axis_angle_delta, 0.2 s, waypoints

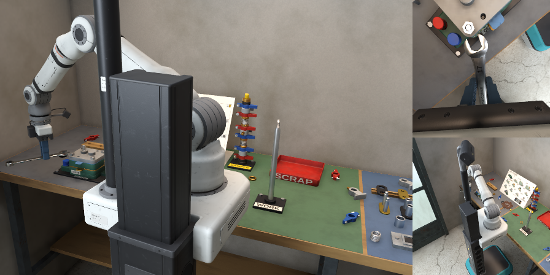R 155 647 910, -1 0 -100, -52 -85 0, 18. Base. Camera -737 -375 1459, 86 38 -35, 41 -91 3

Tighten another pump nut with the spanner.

position: 2.4 -0.6 -1.2; rotation: -0.10 -0.62 -0.78 0.4; gripper: 0.0
base: 0.1 0.0 0.0
